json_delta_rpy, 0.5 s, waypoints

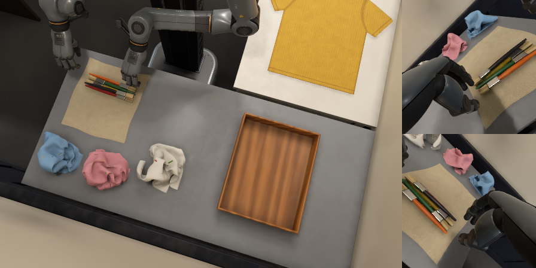R 307 -255 118, 0 0 -100, 99 17 0, 30, tips 17 24 123, 26 70 125, 6 70 125, -15 71 121. L 290 -37 89, 4 0 -100, -99 10 -4, 31, tips 17 -23 124, 26 -70 125, 6 -70 125, -15 -70 121. Base. Camera 647 347 1165, -19 -6 -98, -30 95 0

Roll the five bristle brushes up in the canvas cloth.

{"right": {"position": {"x": -27.8, "y": 21.2, "z": -62.3}, "rotation": {"roll": 0.2, "pitch": -1.1, "yaw": -2.6}, "thumb": {"thumb_x": 0.0, "thumb_y": -0.8, "thumb_z": 0.4}, "index": {"index_x": 0.2, "index_y": -0.9, "index_z": -0.5}, "middle": {"middle_x": 0.0, "middle_y": -0.1, "middle_z": 0.0}, "ring": {"ring_x": -0.4, "ring_y": 0.2, "ring_z": 0.0}}, "left": {"position": {"x": -8.7, "y": -1.4, "z": -34.2}, "grip": 0.31, "thumb": {"thumb_x": 0.0, "thumb_y": -0.6, "thumb_z": -0.5}, "index": {"index_x": 0.0, "index_y": 0.1, "index_z": 0.1}, "middle": {"middle_x": 0.0, "middle_y": -0.5, "middle_z": 0.0}, "ring": {"ring_x": -0.4, "ring_y": 0.1, "ring_z": 0.0}}}
